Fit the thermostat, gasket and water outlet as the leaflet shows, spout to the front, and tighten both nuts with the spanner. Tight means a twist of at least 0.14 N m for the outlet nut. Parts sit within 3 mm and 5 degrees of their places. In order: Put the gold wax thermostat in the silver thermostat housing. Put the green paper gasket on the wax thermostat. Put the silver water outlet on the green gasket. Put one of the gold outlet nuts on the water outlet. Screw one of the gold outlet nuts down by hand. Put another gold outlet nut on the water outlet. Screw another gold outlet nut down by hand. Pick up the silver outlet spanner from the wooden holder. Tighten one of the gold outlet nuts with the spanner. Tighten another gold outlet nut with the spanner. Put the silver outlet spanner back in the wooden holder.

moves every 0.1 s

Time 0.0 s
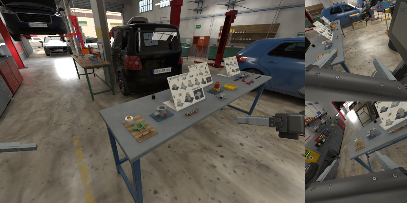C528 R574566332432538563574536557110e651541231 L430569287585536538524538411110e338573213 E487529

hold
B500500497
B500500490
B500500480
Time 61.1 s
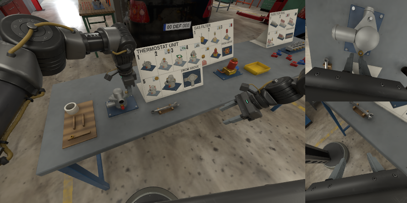C548 R578618328443582509516500599064e651553269 L467617367501600500462500592017e432533317 E493548

L497500515
L495500513
L495500504
L496499497
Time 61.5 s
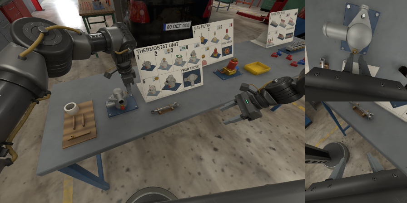C548 R578618328443582509516500599064e651553269 L465618370501600500461500592016e435534317 E493548

L497499495
L495499494
L494500494e492493499
L498500495e496494499
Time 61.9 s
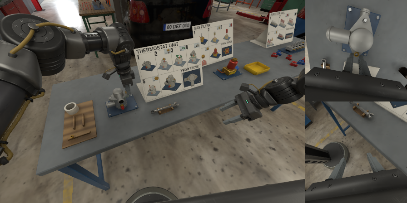C548 R578618328443582509516500599064e651553269 L464617369501600500461500592017e432533317 E493548

L502500496
L506500497
L506500497
L507500495
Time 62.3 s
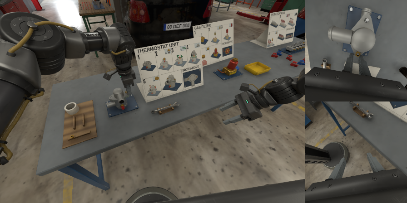C548 R578618328444582509516500599064e651553269 L466617368500600501461500592017e433532317 E493548

L506500494
L501500503
L497499513
L495500513
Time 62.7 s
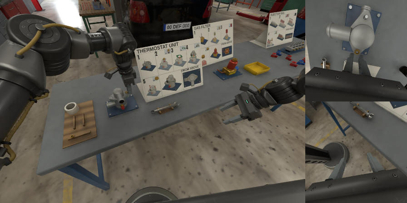C548 R578618328444582509516500599064e651553269 L466617371501600500461500592017e435533317 E493548

L496500504
L497500497
L497499495
L495500494
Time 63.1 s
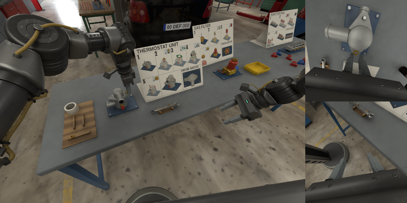C548 R578618328443582509516500599064e651553269 L465617370501600500462500592017e434533317 E493548

L494500495
L498500496
L503500496
L506500496
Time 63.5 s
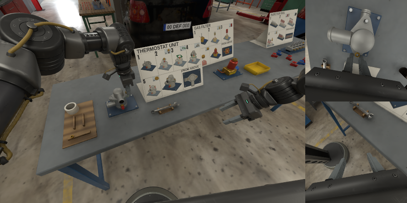C548 R578618328444582509516500599064e651553269 L465617368501600500461500592017e432532317 E493548

L506499497
L506499495
L505499494
L501499503
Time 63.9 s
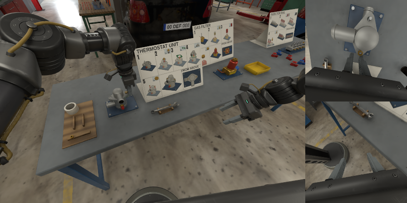C548 R578618328443582509516500599064e651553269 L467617367500600501462500592017e432532317 E493548

L497499514
L495500513
L496501504
L496501497
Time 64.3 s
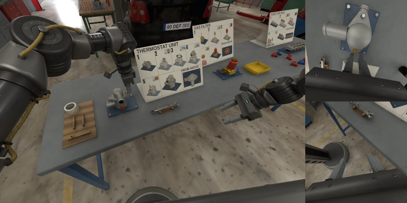C548 R578618328443582509516500599064e651553269 L465617370501600500462500592017e436534317 E493548

L497499494
L495499494
L494499495
L498500495
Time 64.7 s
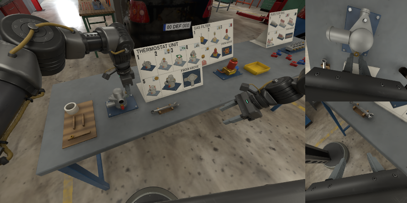C548 R578618328443582509516500599064e651553269 L464617369501600500462500592017e432533317 E493548

L502500496
L505500497
L506499497
L507499495
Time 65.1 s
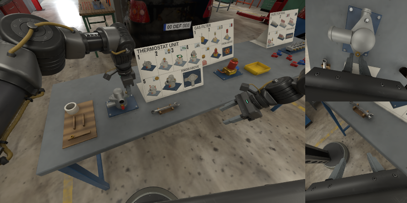C548 R578618328444582509516500599064e651553269 L466617368500600501461500592017e432532317 E493548

L506499494
L502499503499500500500
L497499513
L495500512
